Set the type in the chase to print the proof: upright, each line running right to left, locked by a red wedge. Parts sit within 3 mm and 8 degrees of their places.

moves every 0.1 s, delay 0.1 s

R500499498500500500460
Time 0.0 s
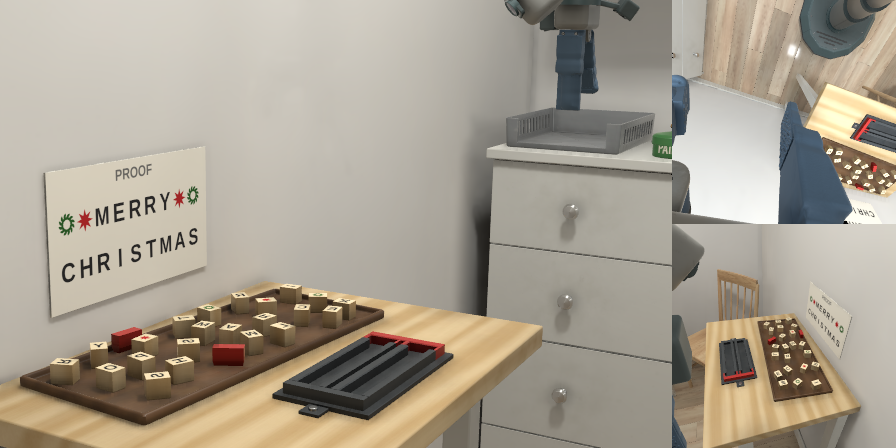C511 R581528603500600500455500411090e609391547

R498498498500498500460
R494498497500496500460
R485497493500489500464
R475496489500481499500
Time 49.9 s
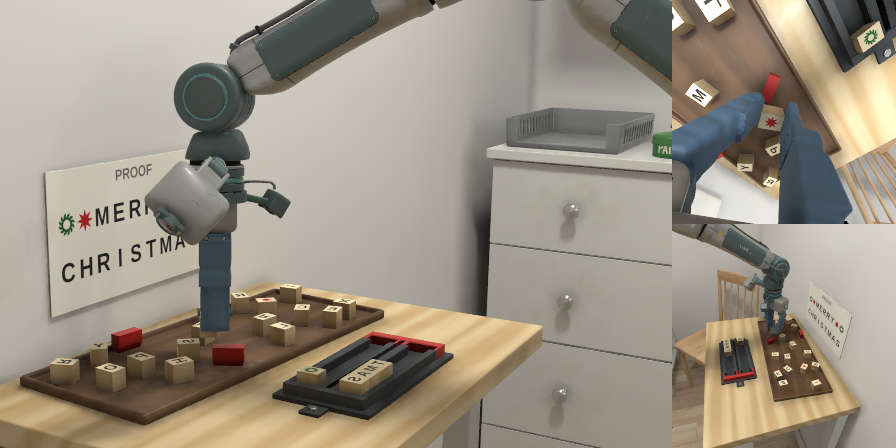C511 R469584515500600492519492402024e553476510

R556500485498456497500
R549501487498461497500
R541502489498467497500
R529503492498476498500
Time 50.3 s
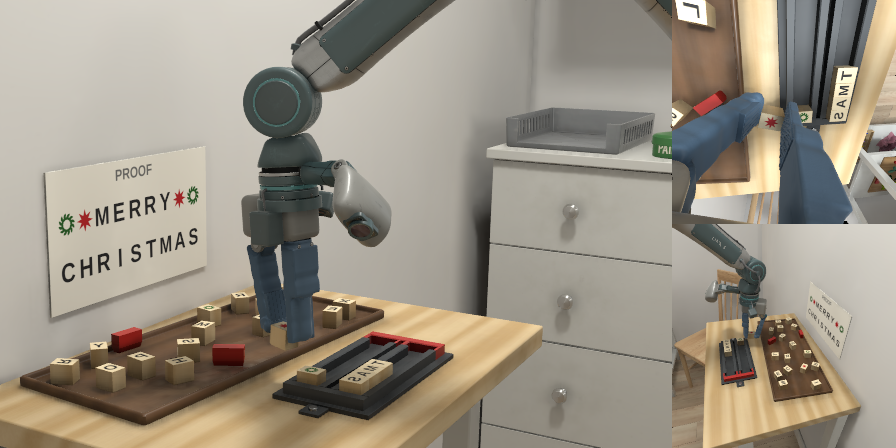C511 R492584508507600493573490432024e564464506

R518503495498485499500
R509502498
R503500500500498499500
hold
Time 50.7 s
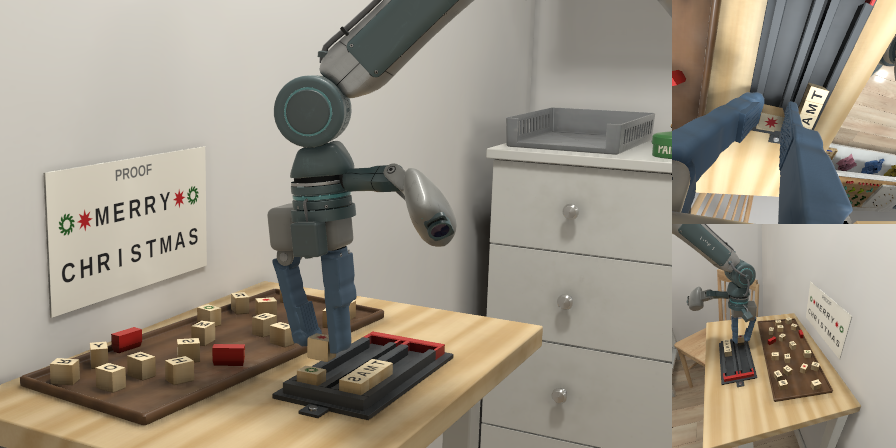C511 R500586506510599493587488452024e567462505

hold
R502504500
R502509500
R501512500
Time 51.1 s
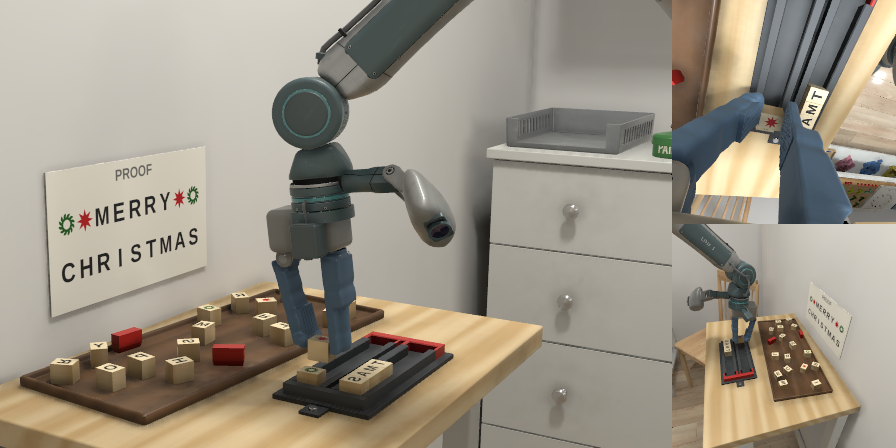C511 R500587506511599494587487453024e567462505

R500510500
R501508500
R501506500
R500503499
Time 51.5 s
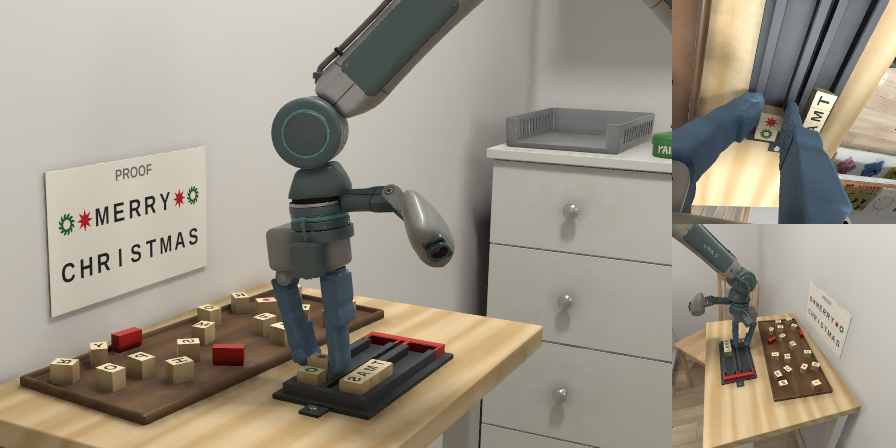C511 R500592506511599494587487453024e564464505

R500501498
hold
hold
R501500500
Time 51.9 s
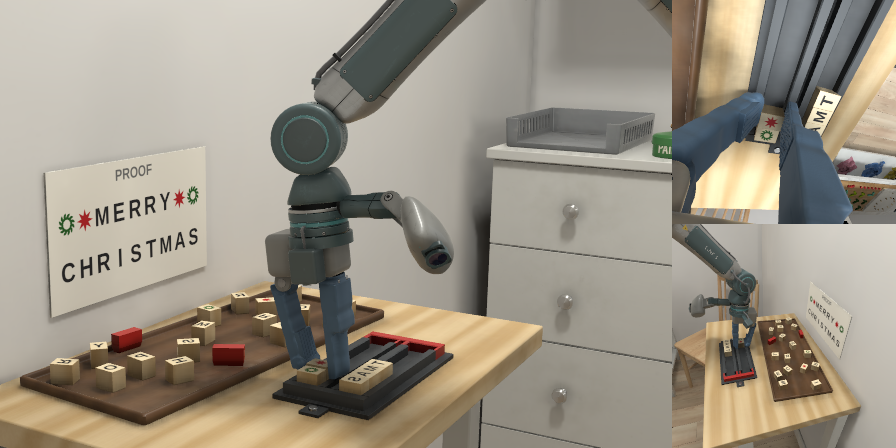C511 R500593505511599494587487453024e563465505

hold
R501500500500500500510
R501500500500500500506
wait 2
R501498500
R501490500
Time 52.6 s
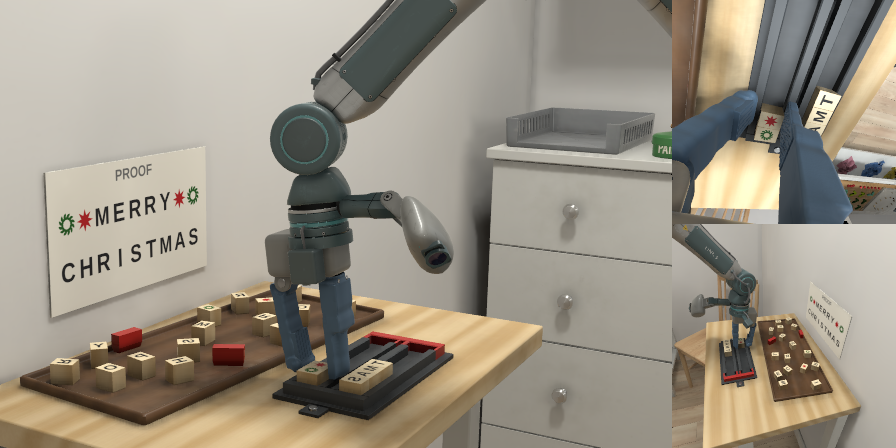C511 R500593505511599494587487453031e563465505

R500481501
R497477501500502502500
R491480502500504503500
R478488504499508505500
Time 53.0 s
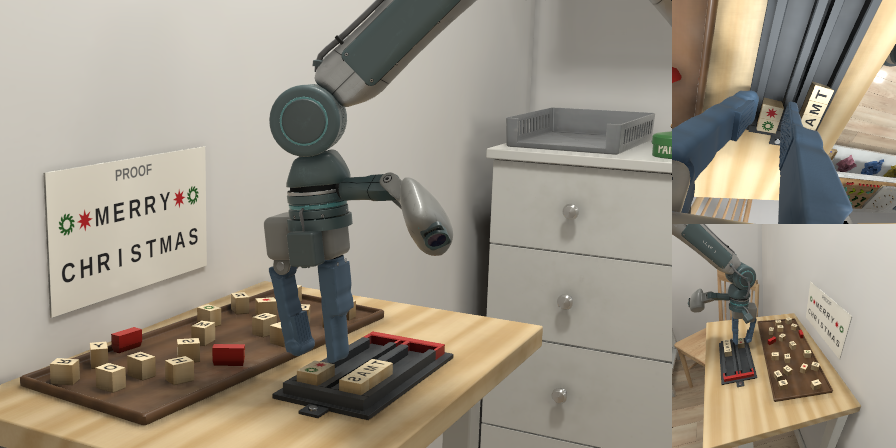C511 R499587505510599494587488452030e566463505

R463496506497513509500
R448500508496518512500
R437500509494522515500
R431499510492524516500
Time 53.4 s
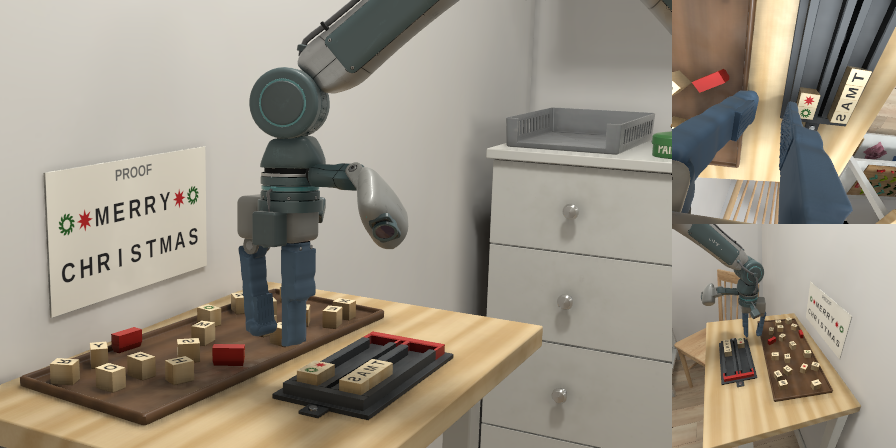C511 R484584507498599490578495437030e563465507

R430498511491524516500
R430498510489523516500
R431498511488522516500
R439498511488520514500
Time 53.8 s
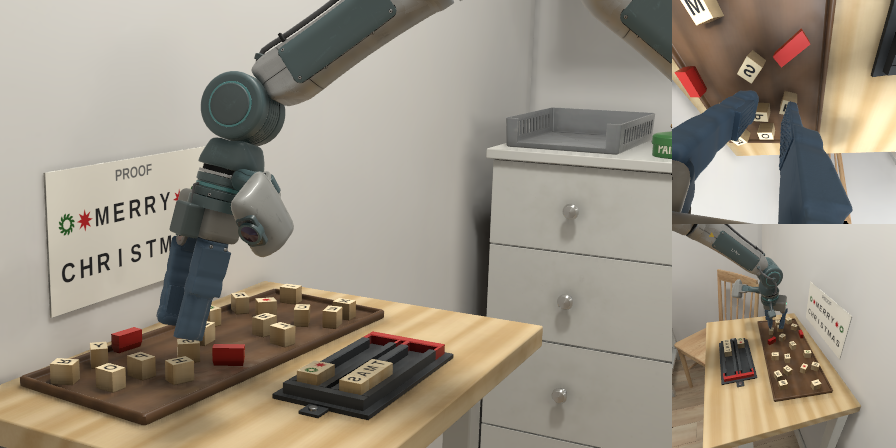C511 R455584511473595482552499415030e554476511

R449499508489516512500
R464499506492511509500
R477499504495507506500
R489498502497504504500
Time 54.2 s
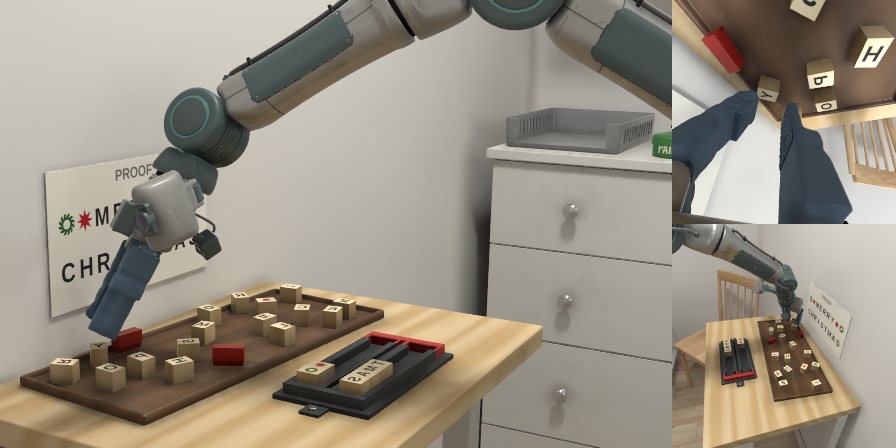C511 R433585514455586477532491406030e547487515

hold
hold
hold
hold
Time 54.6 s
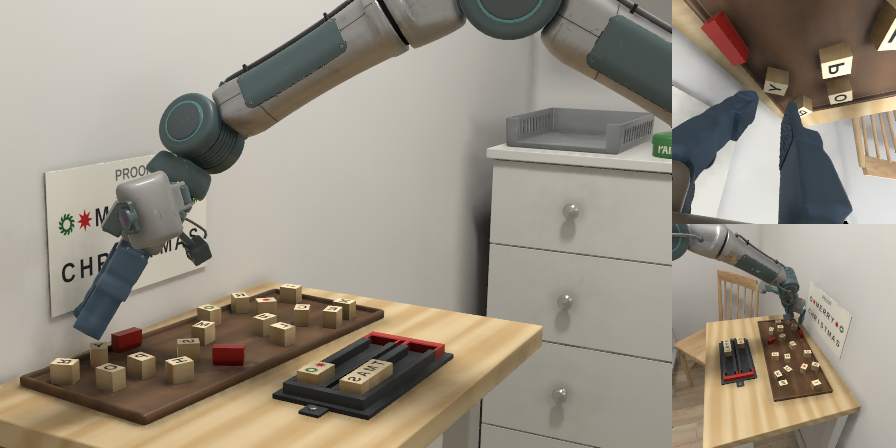C511 R429585515451584476528490405030e546488516

R502504500
R502509501
R502512501
R501510500
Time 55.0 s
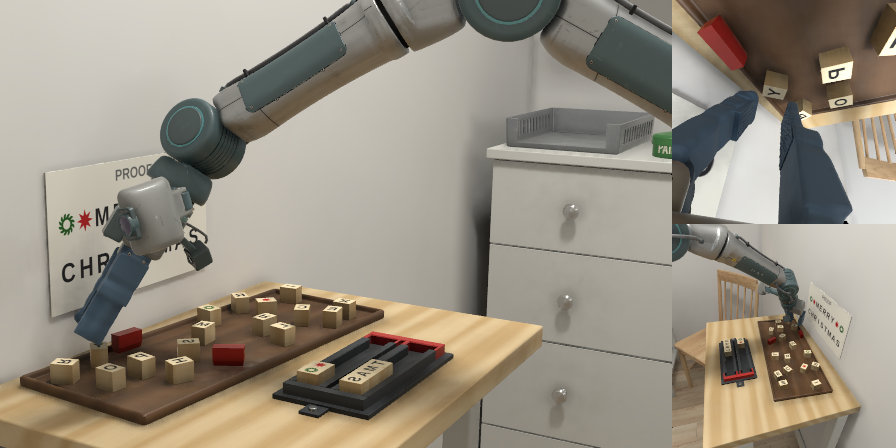C511 R430587515451584476529490405030e545489516

R502508500
R502505500
hold
R501499500
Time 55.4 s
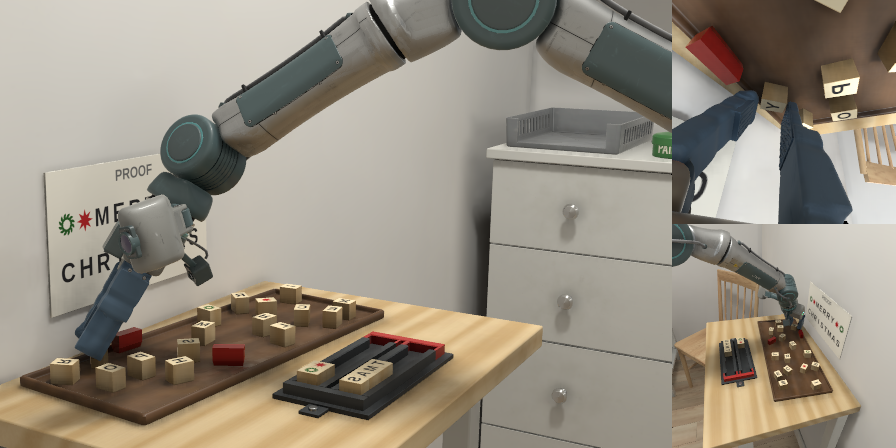C511 R430591515451584476529490405030e544491516

hold
hold
R501498501500500500485
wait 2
R502499500
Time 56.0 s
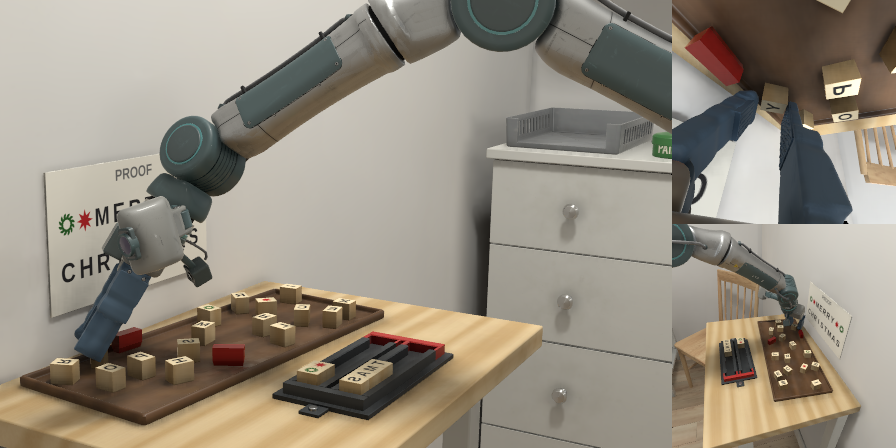C511 R429591515451584476528490405030e544491516

hold
hold
R501497500
R501489500
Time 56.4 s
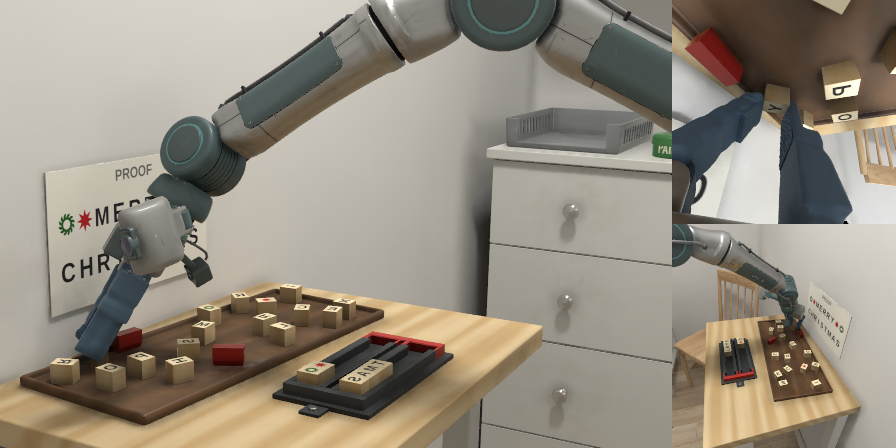C511 R430591515451584476528490405024e544491516

R502480500
R507476500501499499500
R513478499501496499500
R525485497501492499500
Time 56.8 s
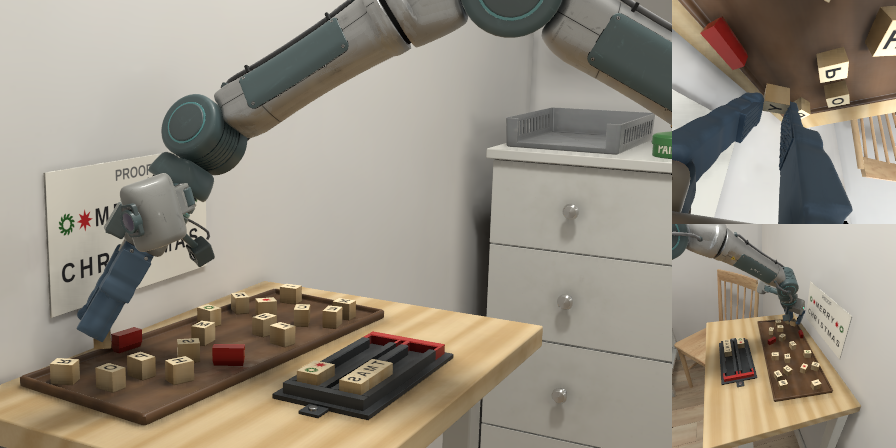C511 R431584515452585477530490405024e546488516

R539493495501488498500
R555497493501484498500
R566498492500480497500
R571498492500477497500
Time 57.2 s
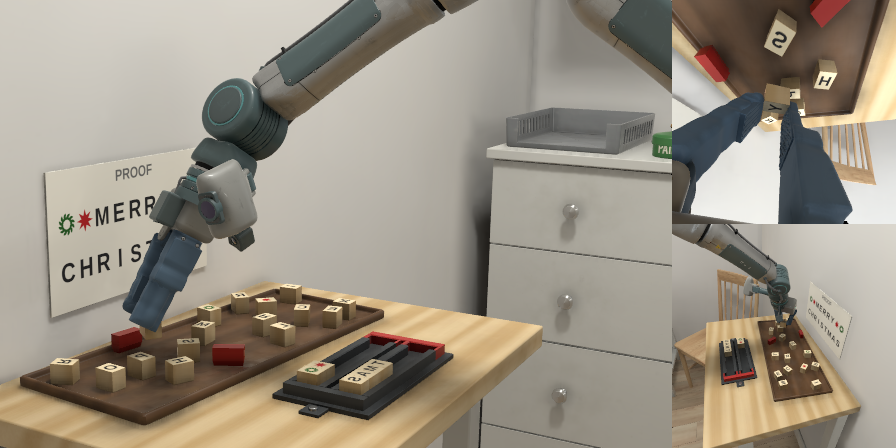C511 R449582512458586470547492412024e554477516

R572499492499476497500
R573500492499477498500
R572501492498478499500
R564501493497480500500
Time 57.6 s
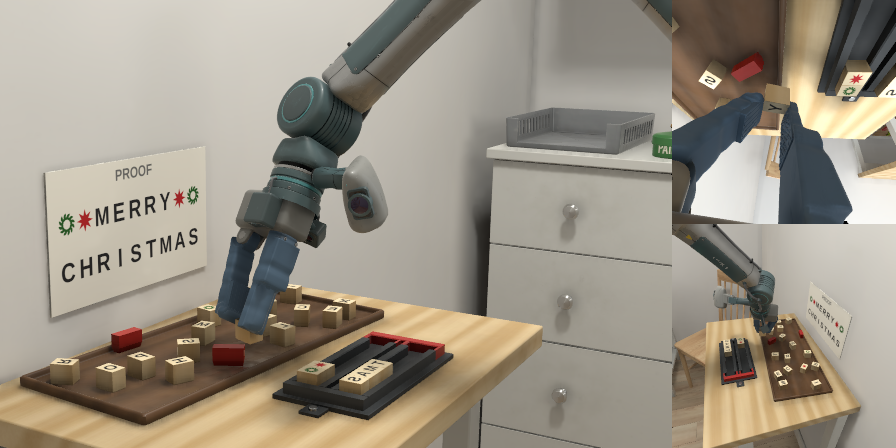C511 R479582509472586458573491432024e566465518

R553502494497483500500
R538504496498488499500
R525504497499492499500
R512502499
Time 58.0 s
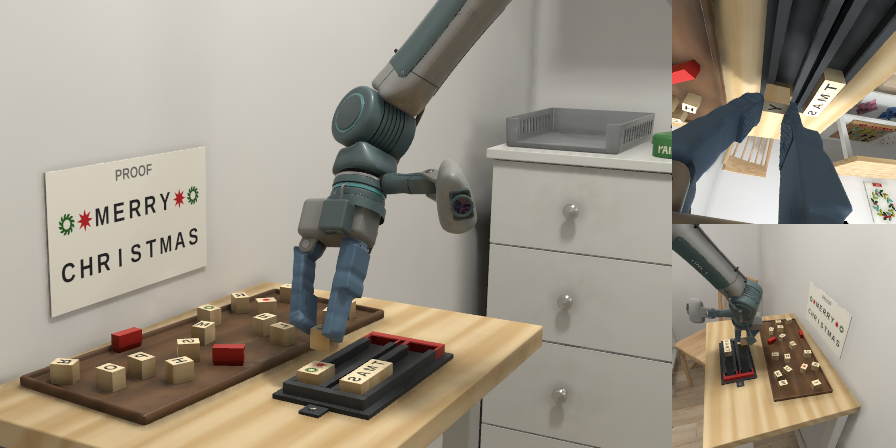C511 R499583507481584450586489450024e573460519

hold
R501499500
hold
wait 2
R501505500
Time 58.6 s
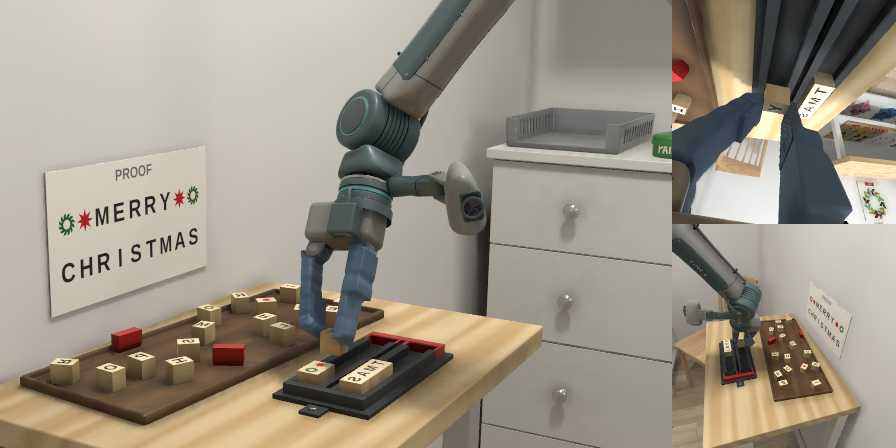C511 R500584507483584449587489452024e573460520

R501510500
R501512500
R501510500
R502508500
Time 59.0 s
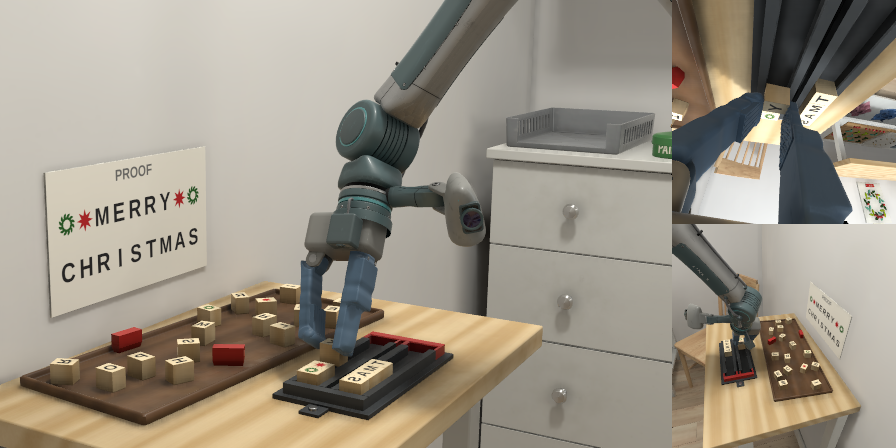C511 R500587507483584449587488452024e571461520

R501506500
R501503500
hold
hold
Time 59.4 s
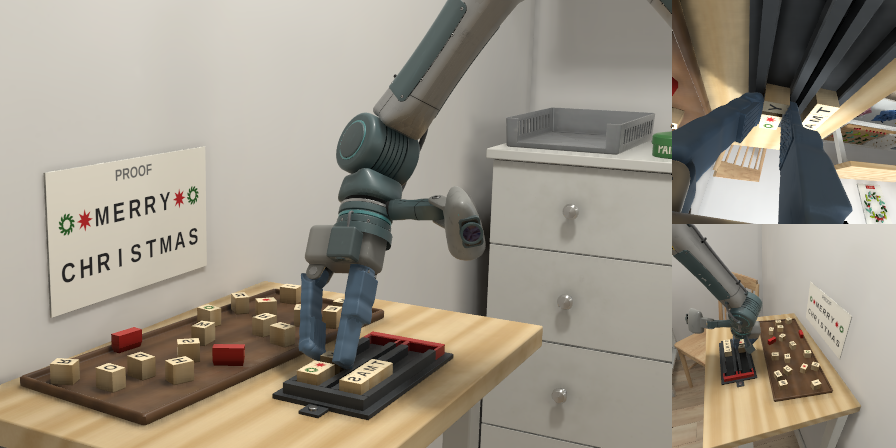C511 R500591507483584449587488452024e569463521

R501499500500500500510
R501499500500500500507
hold
hold
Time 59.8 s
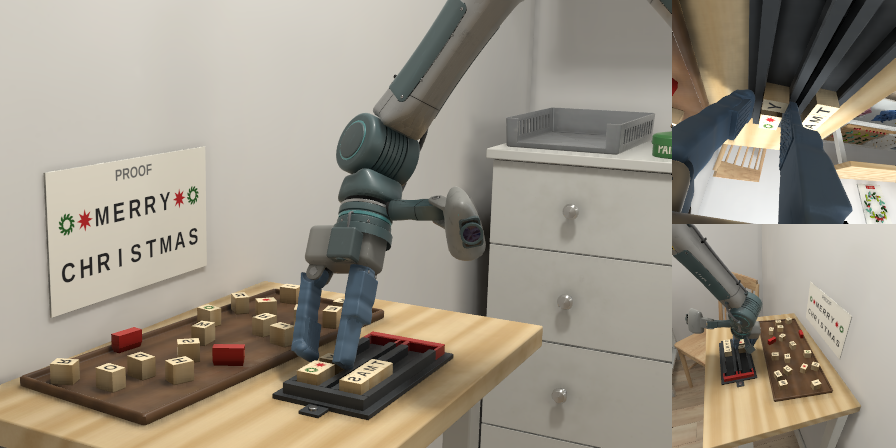C511 R500591507483584449587488452034e569463521

R501497500
R501489500
R500481500
R498481502502498501500
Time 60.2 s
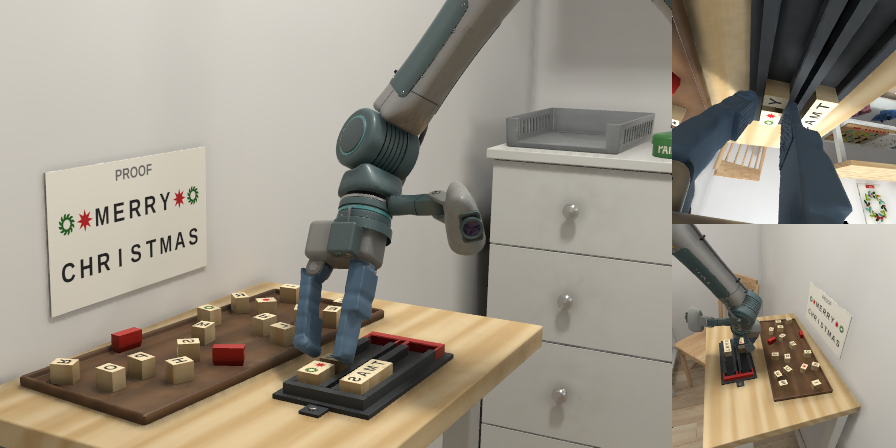C511 R500588507483584449587488451031e570462521

R494487504504495501500
R484494509508491501500
R474499514513487501500
R462501519518481500500
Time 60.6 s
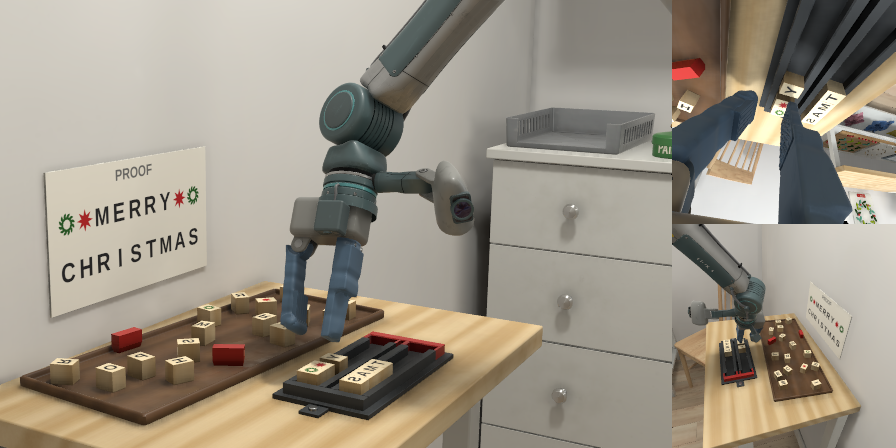C511 R495584510486588455591494459031e571461519

R455501523521476499500
R451501526522473498500
R451501527521473497500
R456502524518476496500
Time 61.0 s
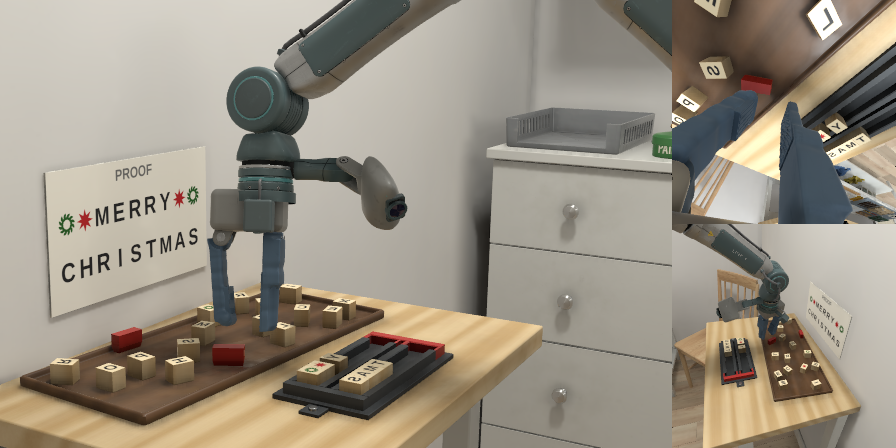C511 R476585519500598480600499493031e559471516

R464503520515480495500
R475504514511485496500
R485504509507490498500
R494502505
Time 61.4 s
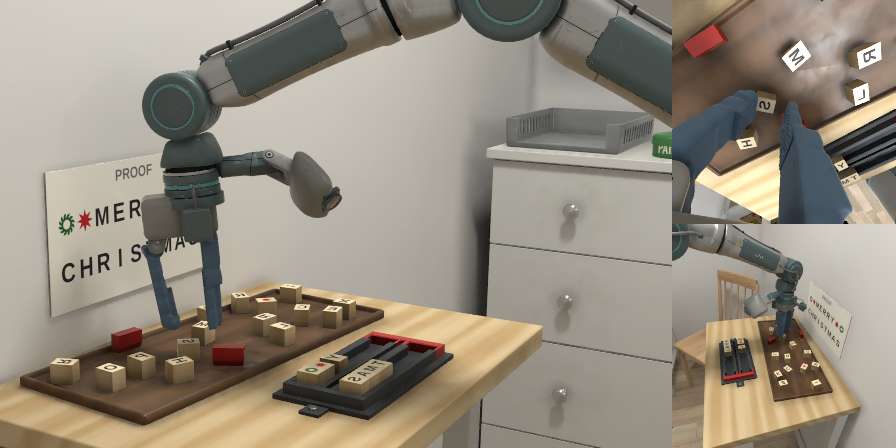C511 R461587527510600500598491519031e545489514

hold
hold
hold
R501504499
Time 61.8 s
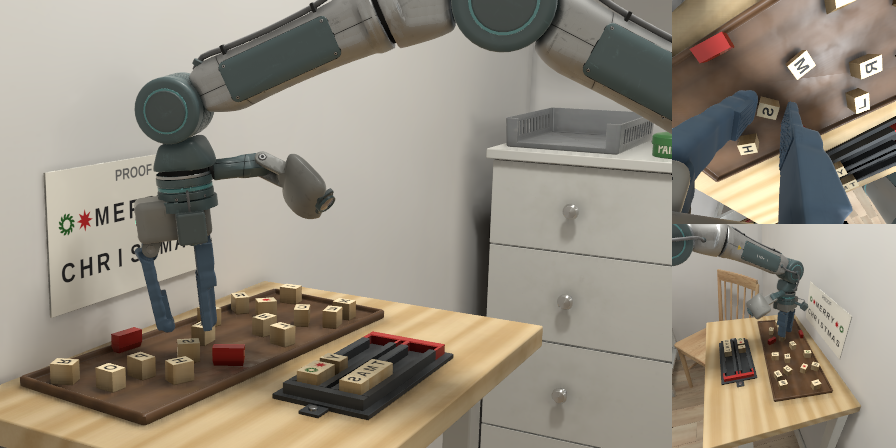C511 R460587527510600502597490521031e544491514

R501509499
R501512500
R501511500
R502508500
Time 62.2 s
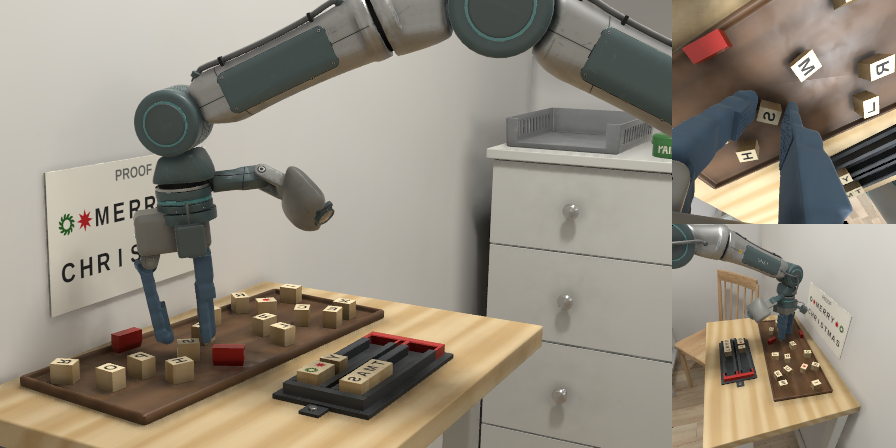C511 R460591527509600502597490521031e543493513

R502505500
hold
hold
hold
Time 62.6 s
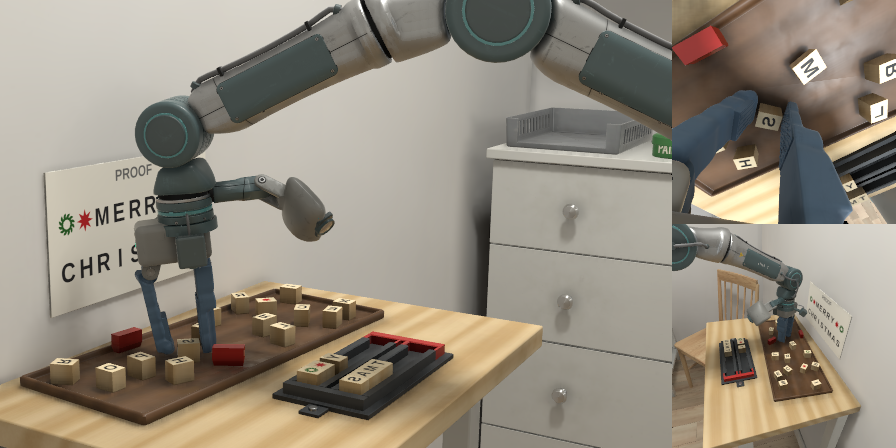C511 R460594527509600502597490521031e542494514

R501499501500500500484
hold
hold
hold
hold
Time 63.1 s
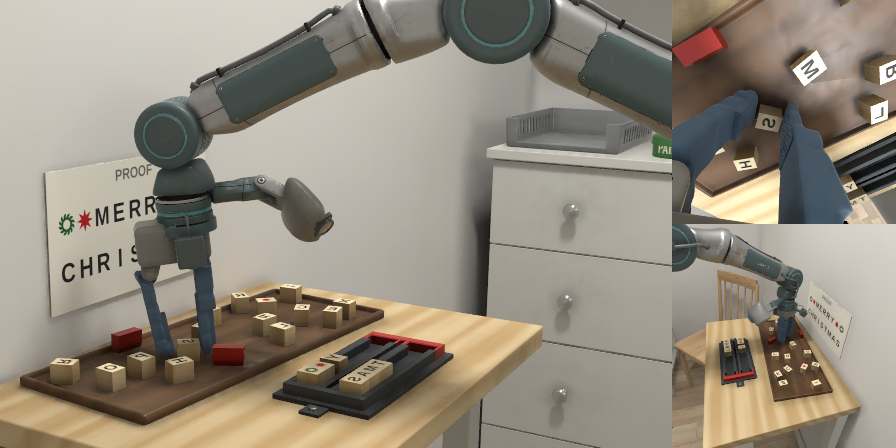C511 R460594527510600502597490521031e542494514

R502498500
hold
hold
R501497500
R501489500
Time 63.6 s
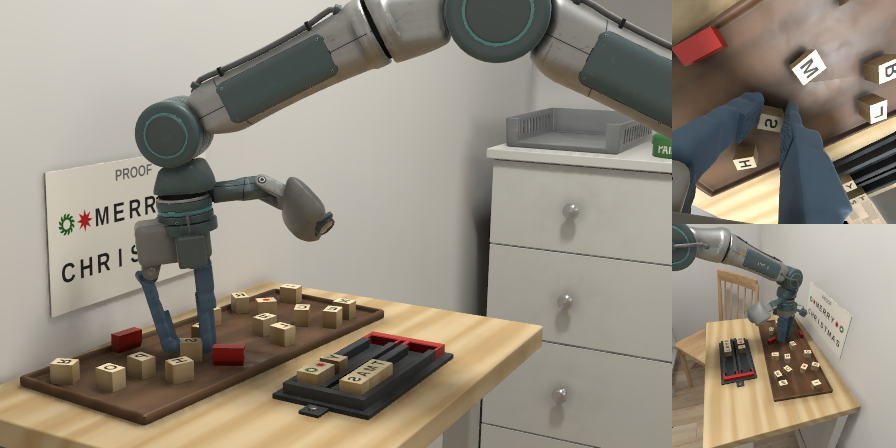C511 R460594527510600502597490521024e542494514

R502480500
R505476499500501500500
R511479498500503500500
R521486495500507500500
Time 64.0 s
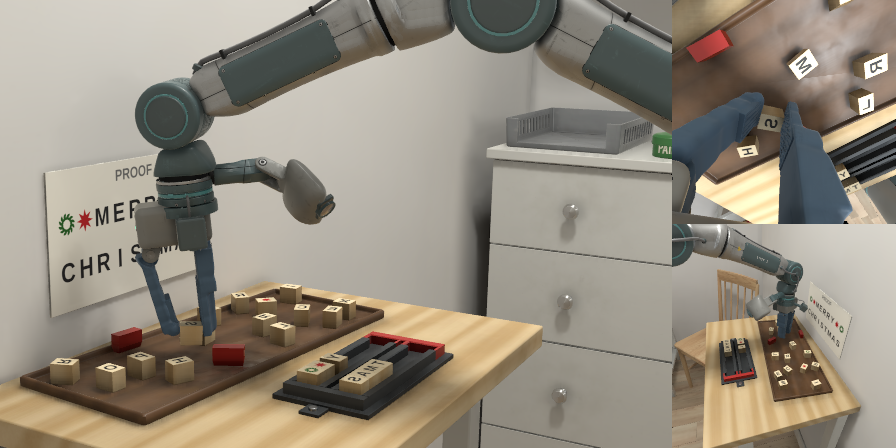C511 R460589527509600502597490521024e544491513

R533493492500511500500
R545497488500515500500
R555497486499519499500
R559498485499520499500
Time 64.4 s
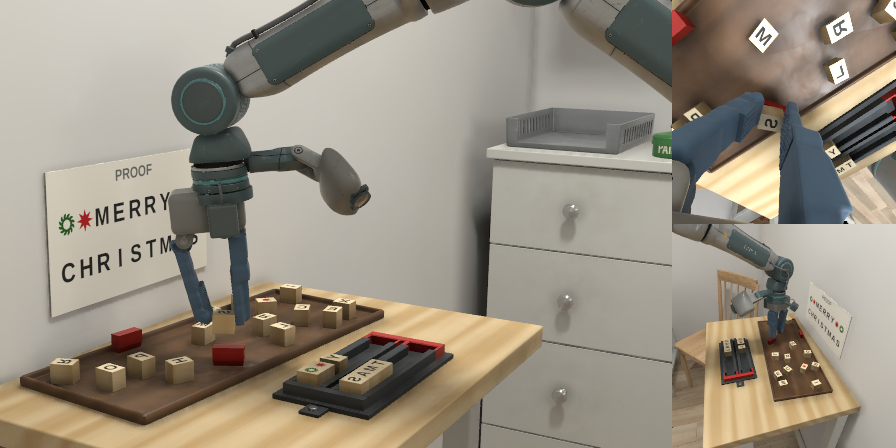C511 R473584524509600501599491505024e553478512

R560498485499520498500
R559499484499521498500
R557500484499520498500
R552501486499518498500
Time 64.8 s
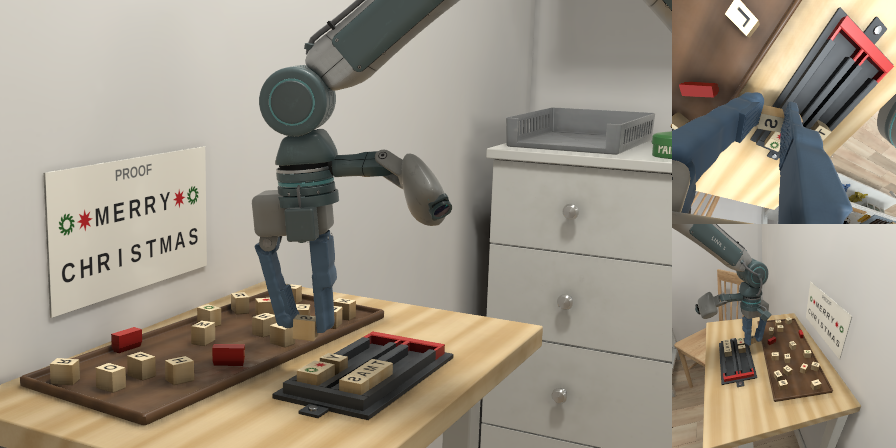C511 R498584517510599497596490475024e567462509

R543502489499515498500
R530503492499511498500
R519503495500506499500
R510502498500503499500
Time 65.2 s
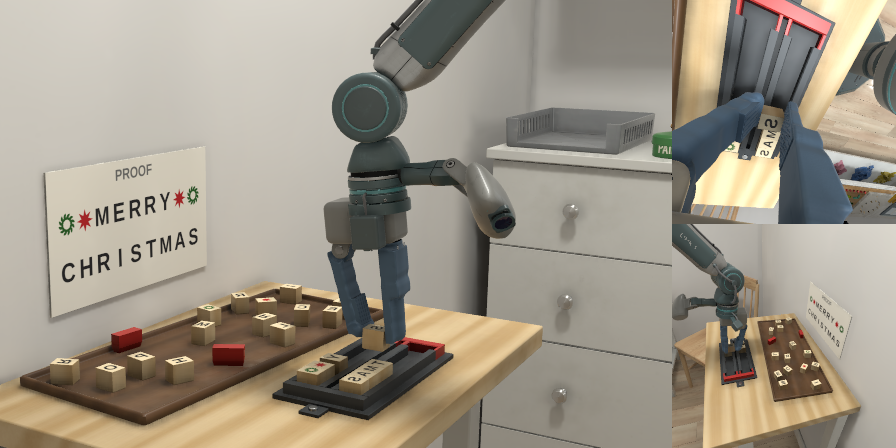C511 R516585512510599494588488455024e577455507

hold
hold
hold
R501504501
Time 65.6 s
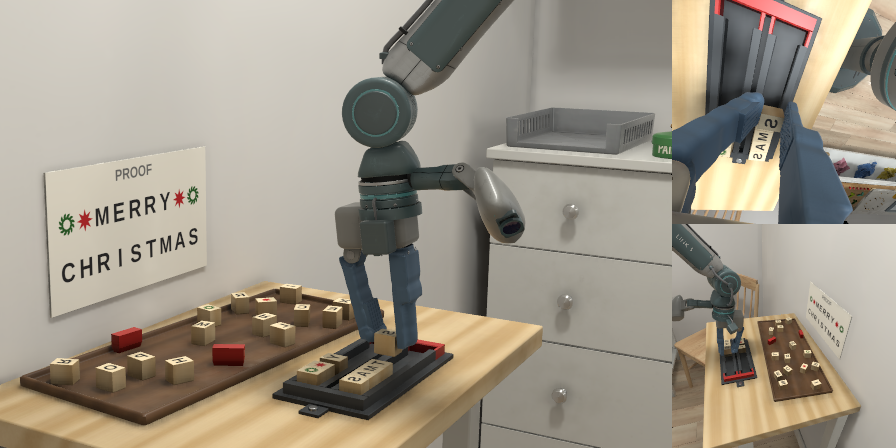C511 R518586512511599494587487452024e578454507

R502509501
R501512501
R501510500
R501508499
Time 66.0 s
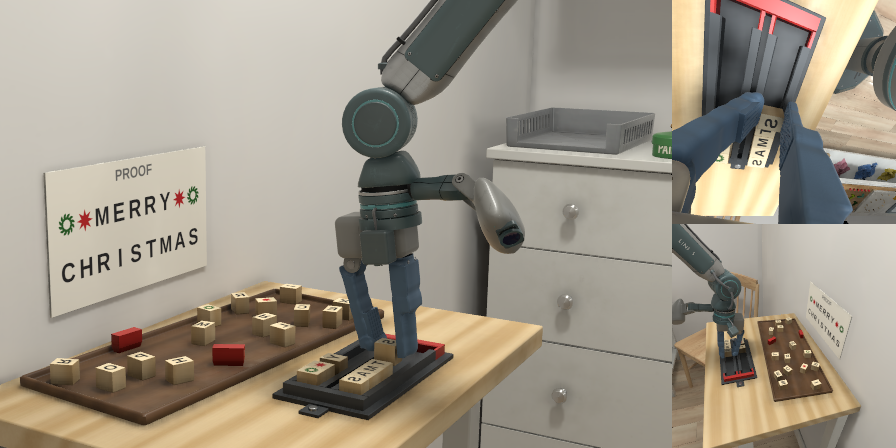C511 R519590512511599494587487452024e576456508

R501505499
R500503499
R500501499
R500500499
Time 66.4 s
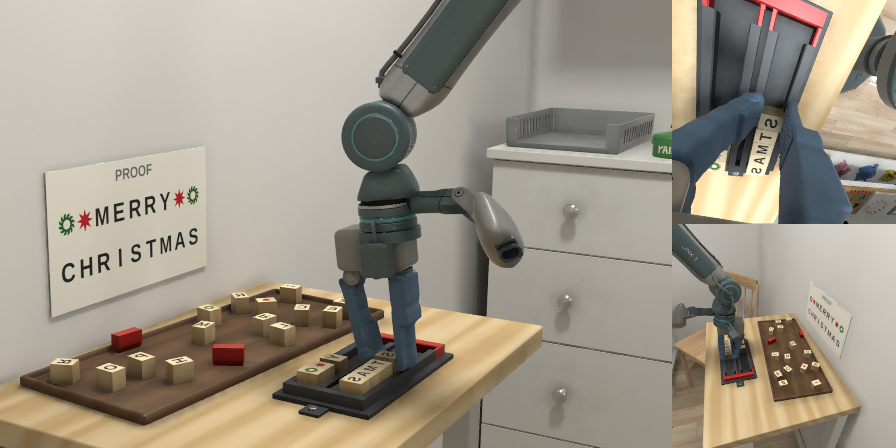C511 R518593512511599494587487452024e574457508

hold
hold
R501500500500500500510
R501500500500500500506
hold
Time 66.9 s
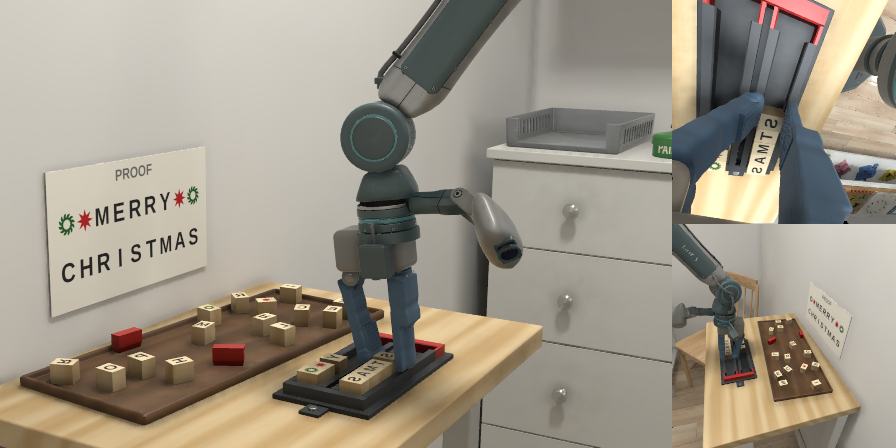C511 R518593512511599494587487452026e573457508

hold
R501498500
R501490500
R501481501
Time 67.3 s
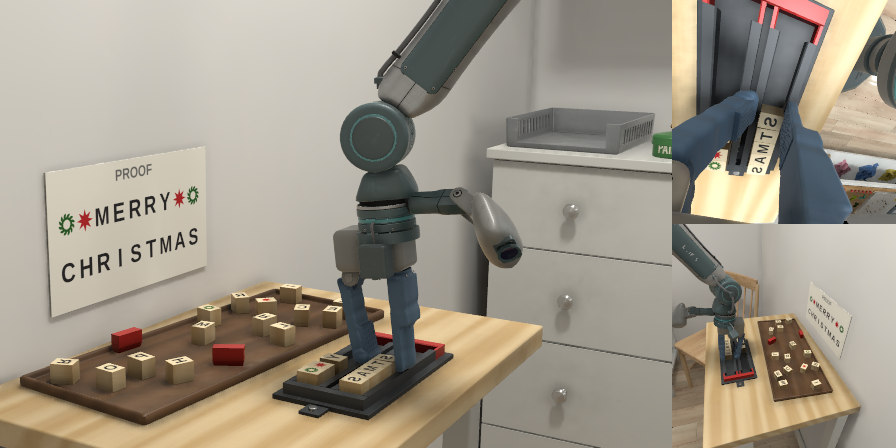C511 R518592512511599494587487452030e573457508

R500477504
R498480510
R493488522500499500500
R488495534500498501500
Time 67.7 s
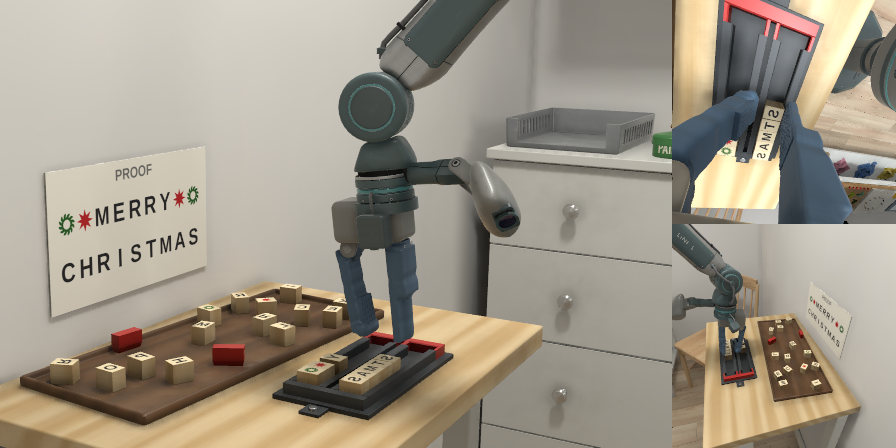C511 R517584514511599494587487452030e578454508

R482499549500498501500
R479500559501498501500
R477500564501498501500
R477499563501498501500
